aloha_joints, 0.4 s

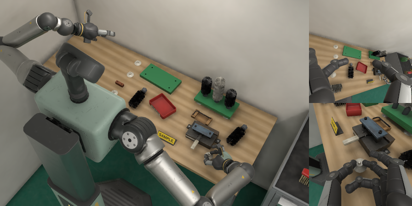R joints -32 59 20 93 -64 24 99, 375 -410 47, 35 70 -62, 91 -42 4, 12, tips 0 -18 146, 23 31 146, 0 12 144, -23 -22 97. L joints 31 74 -1 143 -70 -9 -114, 497 232 397, 70 -42 -57, -8 -85 53, 55, tips 0 37 135, 23 -103 129, 0 -36 136, -23 -103 129. Torso joints 782. Base. Camera -481 -709 1696, 48 34 -81, 55 -83 -3
[0.545, 1.295, -0.016, 2.497, -1.227, -0.155, -1.996, 0.44, 0.000, 0.037, 0.135, 0.023, -0.103, 0.129, 0.000, -0.036, 0.136, -0.023, -0.103, 0.129, -0.556, 1.037, 0.341, 1.620, -1.125, 0.426, 1.728, 0.10, 0.000, -0.018, 0.146, 0.023, 0.031, 0.146, 0.000, 0.012, 0.144, -0.023, -0.022, 0.097, 0.782, 0.000, 0.000, 0.000]

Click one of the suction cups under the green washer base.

[0.632, 1.126, -0.212, 2.419, -1.238, -0.142, -1.895, 0.44, 0.000, 0.038, 0.135, 0.023, -0.103, 0.129, 0.000, -0.036, 0.136, -0.023, -0.103, 0.129, -0.531, 1.037, 0.300, 1.680, -1.037, 0.645, 1.285, 0.00, 0.000, -0.012, 0.144, 0.023, 0.031, 0.146, 0.000, 0.005, 0.142, -0.023, -0.022, 0.098, 0.782, 0.000, 0.000, 0.000]
